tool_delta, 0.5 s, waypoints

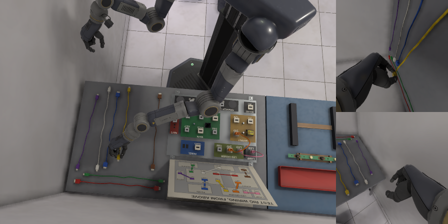R -320 974 546, 10 97 -20, -88 0 -47, 16, tips 14 25 125, 16 69 126, 6 43 74, -10 40 66, -22 39 60. L -233 1148 65, -6 68 -73, 100 1 -7, 3, tips 15 -33 124, 16 -57 126, 6 -44 70, -10 -40 62, -21 -40 56. Base. Camera 1206, 1 97 24, 100 -1 0

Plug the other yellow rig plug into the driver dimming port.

R533490543503478516501t500500500i500500500m500500500r500500500l501500500 L489485469491528479497t501493498i501507498m500500494r500499496l500500497 B500500500
